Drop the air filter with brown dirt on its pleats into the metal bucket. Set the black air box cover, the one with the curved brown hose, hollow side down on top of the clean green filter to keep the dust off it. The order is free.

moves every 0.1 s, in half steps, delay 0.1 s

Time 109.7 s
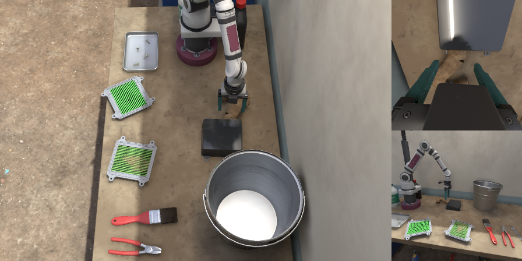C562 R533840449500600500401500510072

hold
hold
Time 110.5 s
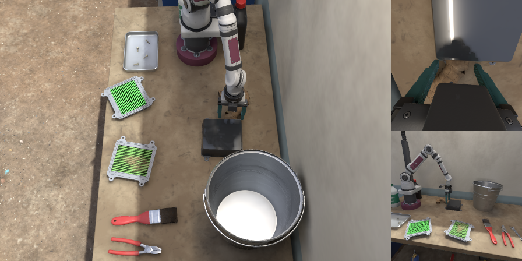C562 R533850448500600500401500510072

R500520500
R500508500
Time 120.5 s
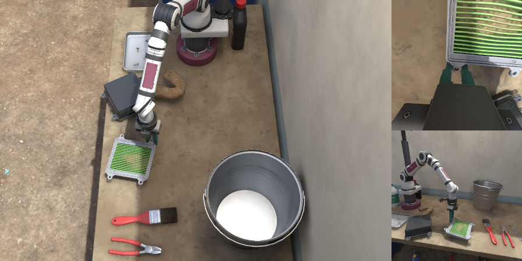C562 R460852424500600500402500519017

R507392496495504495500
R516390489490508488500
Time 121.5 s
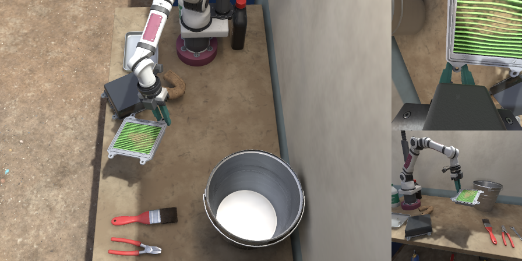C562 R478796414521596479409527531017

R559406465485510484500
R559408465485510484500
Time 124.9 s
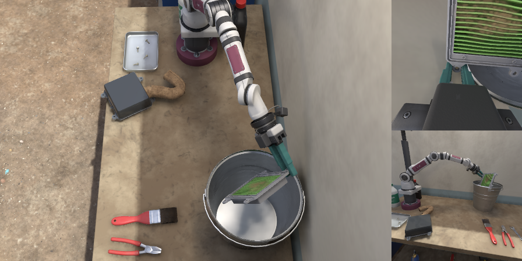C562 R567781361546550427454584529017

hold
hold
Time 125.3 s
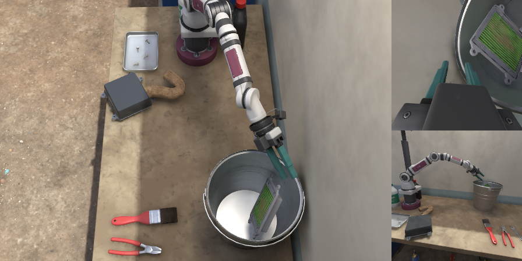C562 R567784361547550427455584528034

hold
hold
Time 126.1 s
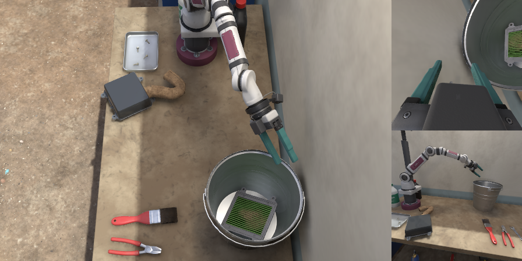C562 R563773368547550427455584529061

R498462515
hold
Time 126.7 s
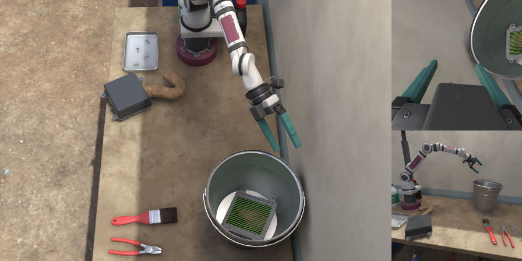C562 R562762373547550427455584529079

hold
hold
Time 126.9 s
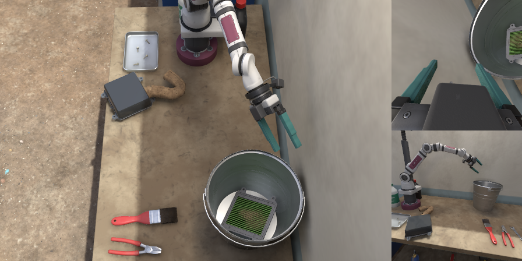C562 R562762373547550427455584529079

hold
hold
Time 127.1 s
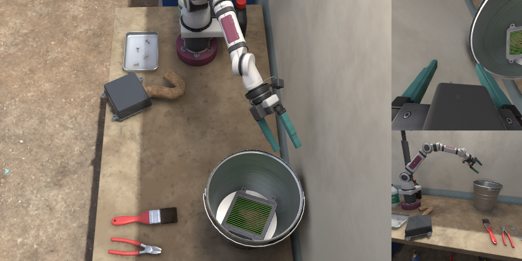C562 R562762373547550427455584529079

hold
hold
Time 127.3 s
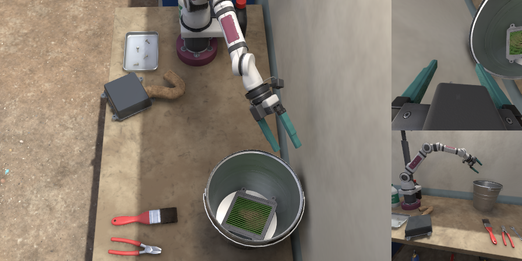C562 R562762373547550427455584529079

done
